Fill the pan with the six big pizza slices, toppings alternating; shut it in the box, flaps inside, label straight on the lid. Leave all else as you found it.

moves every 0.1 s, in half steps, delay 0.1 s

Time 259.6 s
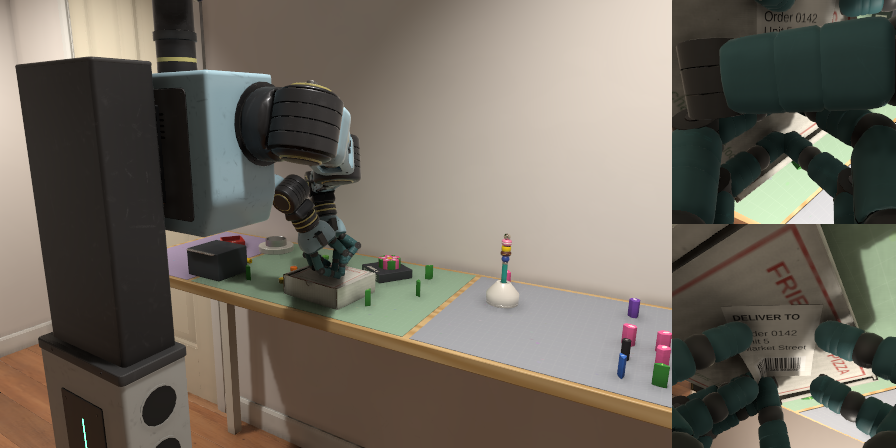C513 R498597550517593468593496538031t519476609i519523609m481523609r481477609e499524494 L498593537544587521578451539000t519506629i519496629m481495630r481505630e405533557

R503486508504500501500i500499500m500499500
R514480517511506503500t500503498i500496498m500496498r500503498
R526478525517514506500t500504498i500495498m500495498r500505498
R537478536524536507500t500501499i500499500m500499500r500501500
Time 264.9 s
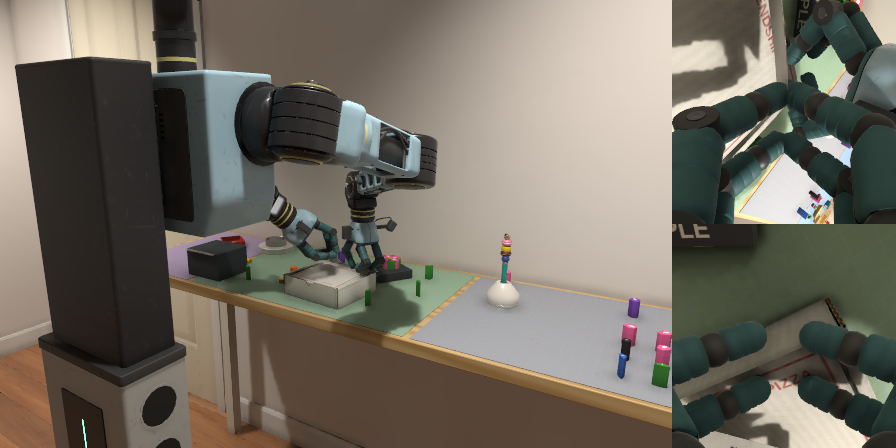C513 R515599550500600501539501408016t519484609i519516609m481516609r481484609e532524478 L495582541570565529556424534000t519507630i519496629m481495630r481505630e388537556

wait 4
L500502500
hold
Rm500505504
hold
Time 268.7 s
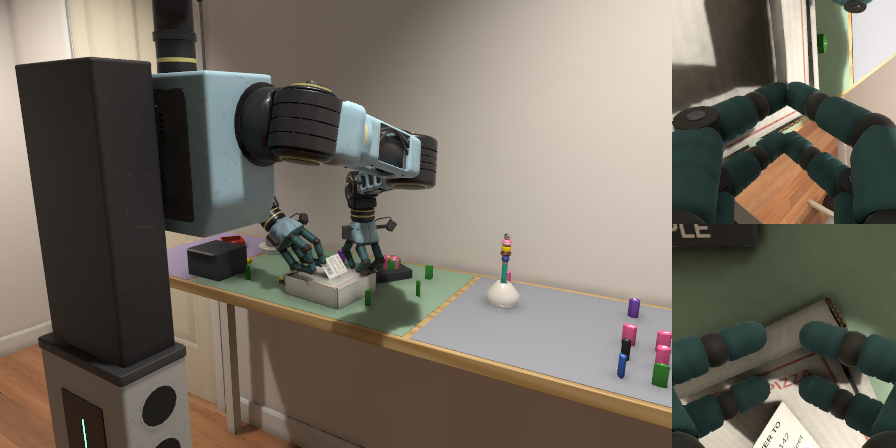C513 R515599550500600501539501408016t519484609i519516609m481516609r481484609e533524478 L486590536568566467545427448000t519507630i519496629m481495630r481505630e397499564

L493512504503500506500
L493510504504500504500
Rr500495504 L494510503504500504500
L496506501504500504500
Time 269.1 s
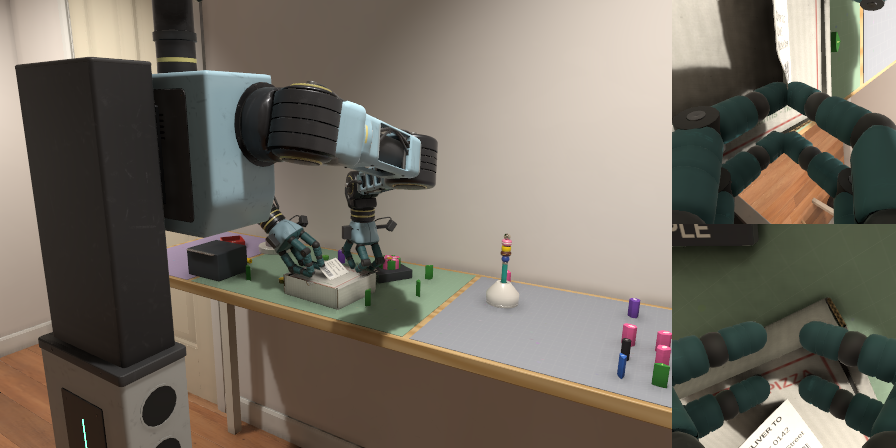C513 R515599550500600501539501408016t519484609i519516609m481516609r481484609e533524478 L485592537566568468547430446000t519507630i519496629m481495630r481505630e398498564

hold
hold
hold
R500496497499500499500
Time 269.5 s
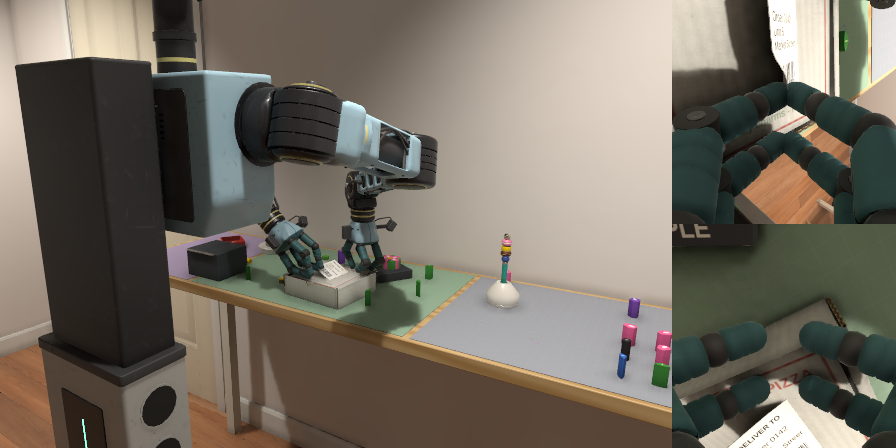C513 R515599550500600501539501408016t519484609i519516609m481516609r481484609e533524478 L485592537565570469548431445000t519507630i519496629m481495630r481505630e399497563

R499484496499504499500i500501500r500494504
R493478490499520499500 L501500499501498501500
R487476482500536500500t500498500i500502500m500501499r500495502 L500500497
R483482472500552500500r500501498
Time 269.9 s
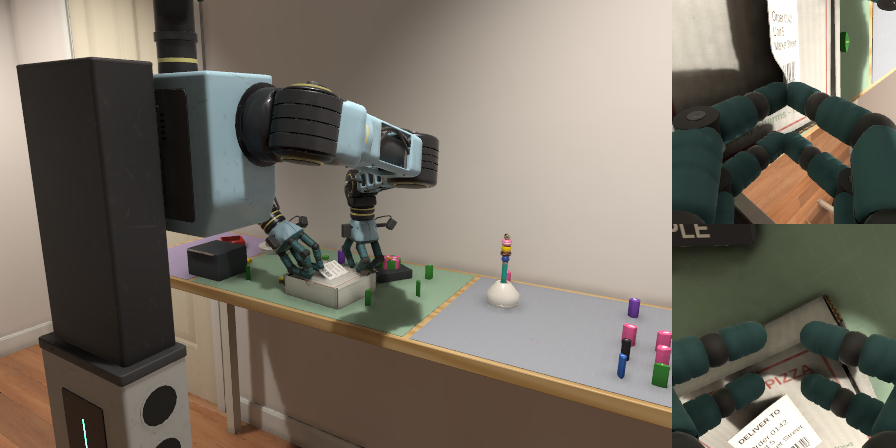C513 R515598550500600500536500407017t519484609i519516609m481518611r481479612e533523478 L485593537565570469548432445000t519507630i519496629m481495630r481505630e399497563

R477488466500564500500t500498500i500502500m500501498r500502496 L499500496500498500500
R476494465500572500500i500502500 L500500497500498500500
R474498466500574500500t500499500
R473502468499574501500r500501499 L500500497501498501500
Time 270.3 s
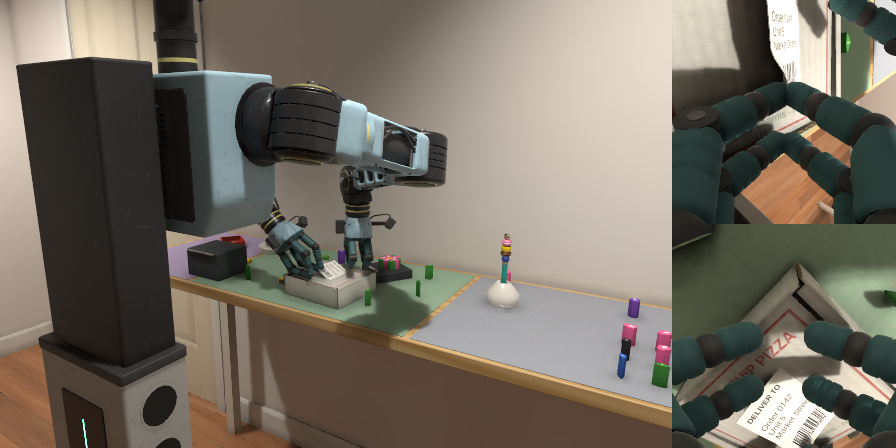C513 R512595546500600500504500400021t519482609i519518609m481519609r481480610e537522475 L485593537565570470549432446000t519507630i519496629m481495630r481505630e399498563

R470504471499574501500 L500500497
R467508473499574501500 L500500497501498501500
R469510478500570500500 L500500497
R477508483500550500500
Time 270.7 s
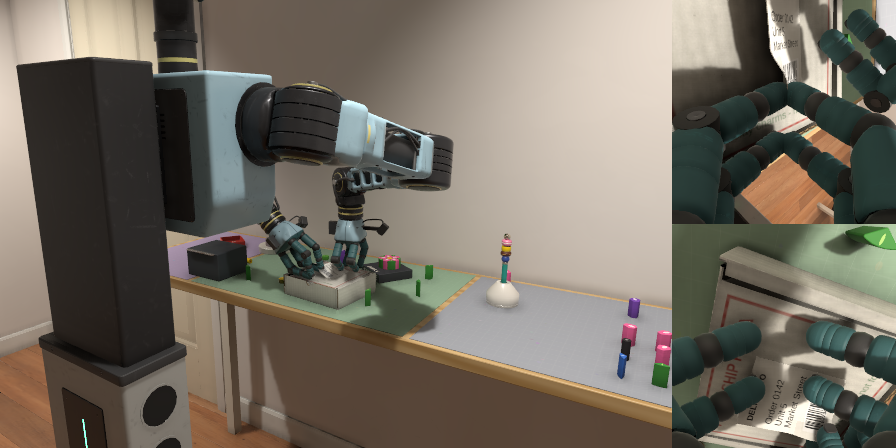C513 R507596541500600500462500407022t519481609i519519609m481519609r481481609e538524473 L485593537564571471550432446000t519507630i519496629m481495630r481505630e399497563

L500500497500498500500
hold
hold
hold
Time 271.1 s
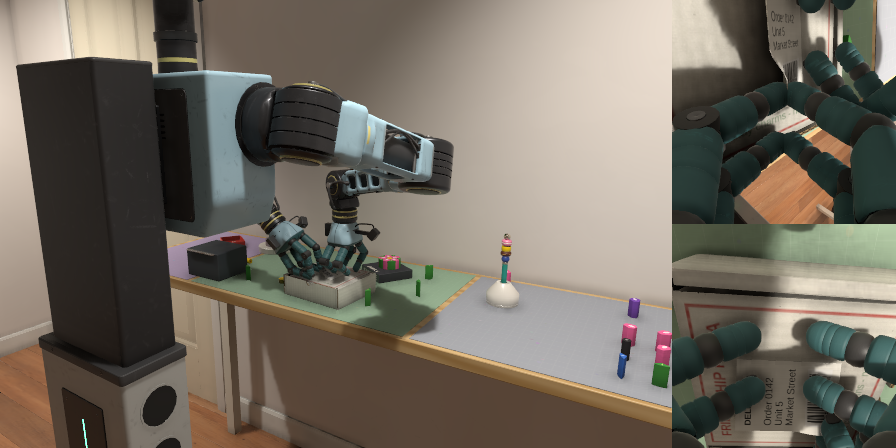C513 R504597539500600500443500418022t519481609i519519609m481519609r481481609e538525472 L485593537565571472551433446000t519507630i519496629m481495630r481505630e399498563

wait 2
R499498499
R497498497 L499498499
hold
Li501528480
L499498496
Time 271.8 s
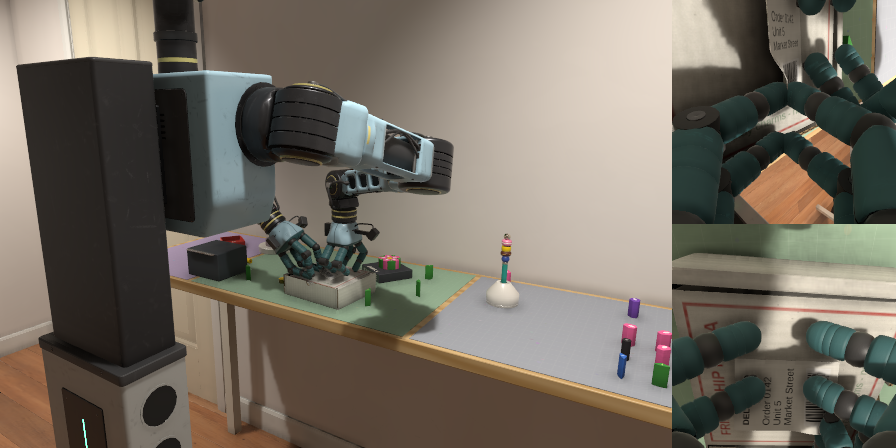C513 R504597539500600500443500418022t519481609i519519609m481519609r481481609e538525472 L485593537565571472551433447000t519507630i519496629m481495630r481505630e398498563

hold
hold
hold
R500504497500502500500
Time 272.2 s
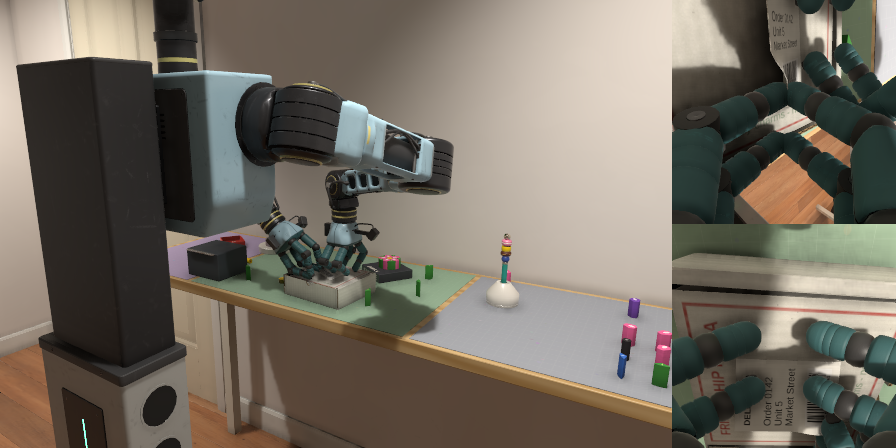C513 R504597539500600500443500418022t519481609i519519609m481519609r481481609e538525472 L485593537565571472551433447000t519507630i519497629m481495630r481505630e398498563

R499508496500504500500
R499510496
R499510496
R500510497 L501500499
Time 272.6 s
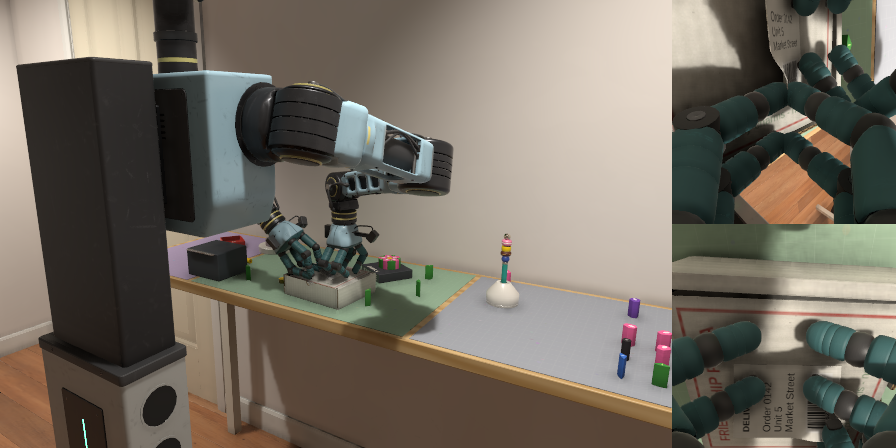C513 R504599539500600500442500419022t519481609i519519609m481519609r481481609e538526472 L485593537565571472551433447000t519507630i519497629m481495630r481505630e398498563

R500510497
R499510499
R499508499 L500498497
R500508497
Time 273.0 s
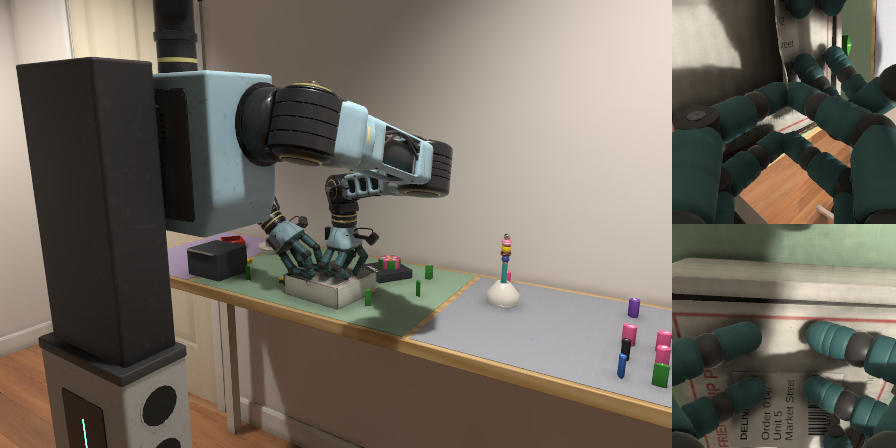C513 R504600539500600500442500419022t519481608i519519609m481519609r481481608e538526472 L486593537565571472551433446000t519507630i519496629m481495630r481505630e399498563

R500508497r500499501
hold
Rr500499502
Rt500499502m500500501
hold
Rt500498502 L499498499t500492496i500515491m500514492r500486492
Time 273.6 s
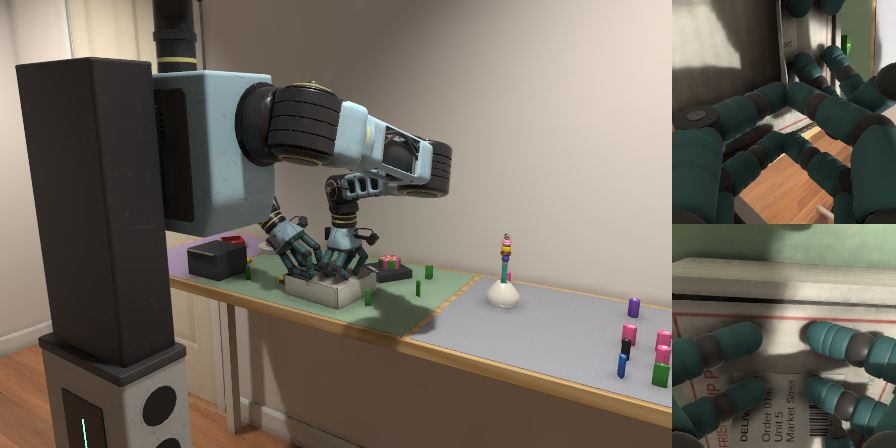C513 R504600539500600501442501419021t519482608i519519609m481519609r481482608e538526472 L486593537565571472551433447000t519507630i519496629m481495630r481505630e399498563

Rr500498503 L499494499t500501500i500501500m500501500r500501500
L496492501t500502500i500498500m500498500r500502500
Rt500498502 L493490504t500504500i500496500m500496500r500504500
Rr500497503 L489490506t500501499i500499499m500499499r500500499
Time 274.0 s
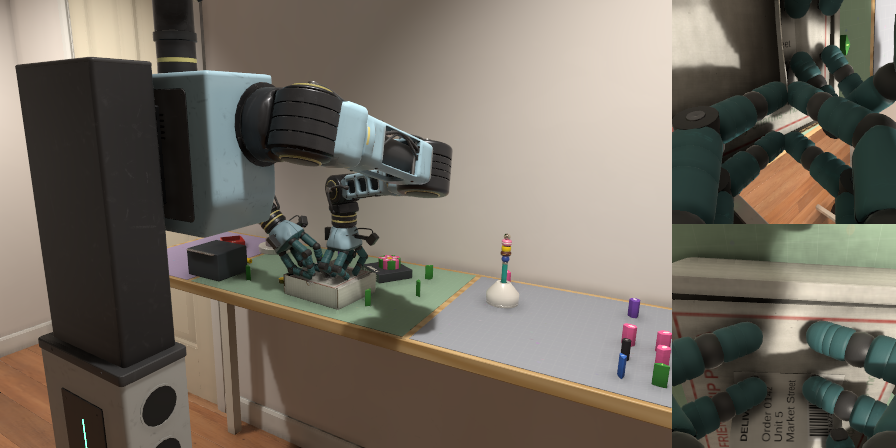C513 R504600539500600501442501419022t519482608i519519609m481519609r481482608e538526472 L485592537565571472551433446000t519509630i519495630m481494630r481508630e399497563

L486492509t500503500i500499499m500497500r500502500
Rm500501501 L482494510t500504500i500495499m500494500r500505500
Rt500497502r500496503 L476496513t500505501i500493500m500493501r500507501
L470494516t500505501i500491500m500493501r500507501
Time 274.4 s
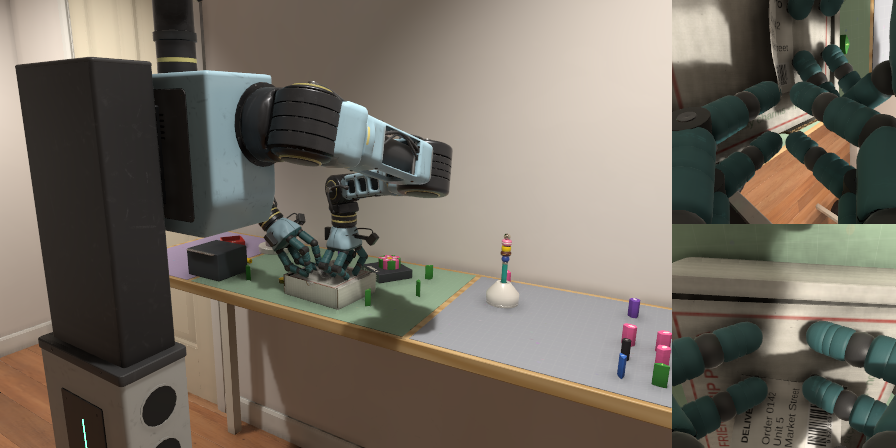C513 R504600539500600501442501419022t519482609i519519609m481519609r481482608e538526472 L484591538565571472551433446006t519512630i519490630m481490630r481510630e397496563

L466492520i500492500m500495501r500505501e466490500
Rt500497503 L459484527t500506501i500491500m500493501r500506501e453492499
Rr500496503 L452476531500498500500i500492500m500495500r500505500e429494498
Rm500500499 L449472531501492501500t500507500i500490500m500493500r500507500e422496494
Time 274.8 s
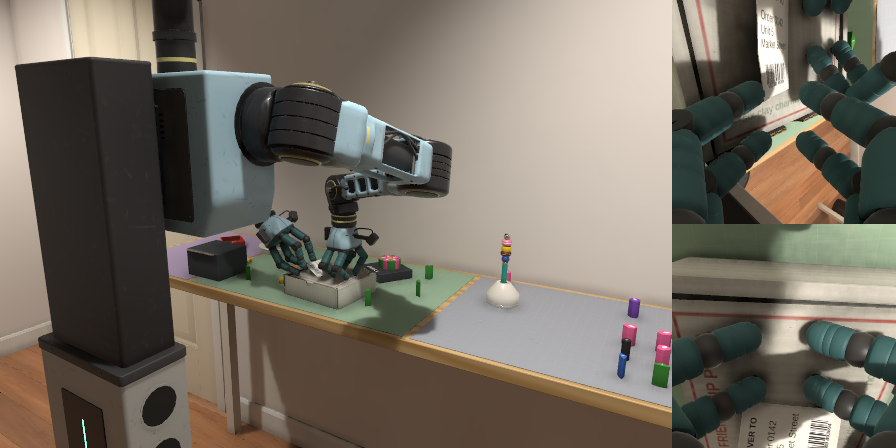C513 R504600539500600501442501419022t519481609i519519609m481519609r481482609e538526472 L478590541565571472551432446022t519517631i519479631m481483631r481517631e391494563

L455472526501484501500e422500491
L461476520500478503500m500496500r500504500e425502488
Rr500496503 L466474517500474500500t500503500i500496500m500496500r500504500e428508485
L466476514500472500500t500504500i500496500m500495500r500505500e432506484
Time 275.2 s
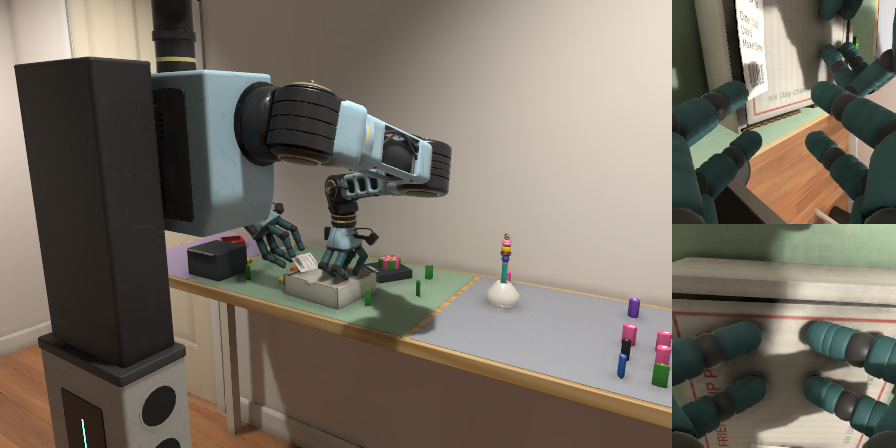C513 R504600539501600501442501419022t519481609i519519609m481519609r481481609e538526472 L470585546566571478556433451038t519524631i519470631m481476631r481524631e376494562

Rr500495503 L469474512500470500500
L470476510500468500500i500499500
Rm500500501 L472476514501466499500
Rt500497503 L479482516503474500500i500502500
